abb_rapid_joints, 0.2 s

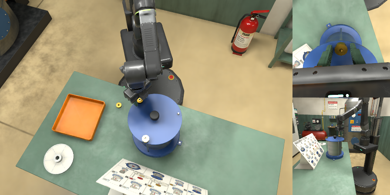R joints 5 21 98 0 61 -38, 449 -101 242, 0 0 -100, -54 84 0, 41. Torso joints 466. Base. Camera 917 -111 1170, -45 4 -89, 20 98 -6
MoveAbsJ [5.3,20.9,98.4,0.2,60.8,-37.8], vmax, fine, tool0;
g_MoveTo 40.8;
Set_torso [466.3];
Set_base [0.0,0.0,0.0];

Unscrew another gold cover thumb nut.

MoveAbsJ [5.4,21.0,98.3,0.3,60.8,-8.4], vmax, fine, tool0;
Set_base [0.1,-0.1,0.0];
